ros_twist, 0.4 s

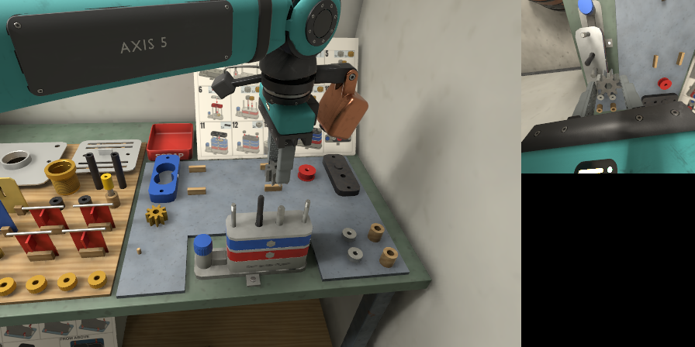R 664 -65 191, 1 0 -100, 51 86 0, 40. Camera 337 -333 512, 57 53 -63, 71 -70 5

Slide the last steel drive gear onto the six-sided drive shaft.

twist: {linear: {x: -0.071, y: -0.013, z: -0.015}, angular: {x: 0.00, y: -0.01, z: 0.09}}
gripper: {position: 0.031}
